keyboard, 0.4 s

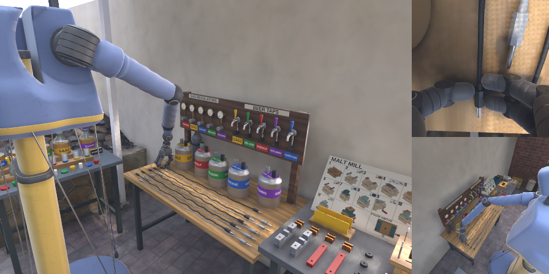R -314 839 1824, -17 98 12, -68 -3 -73, 10, tips 0 -19 159, 15 11 160, -15 16 160. Base. Camera 845, 1 31 95, 100 -2 0

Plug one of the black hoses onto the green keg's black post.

> x10 thumb 0 6 -3 index 0 -3 -3 middle 0 -5 -2
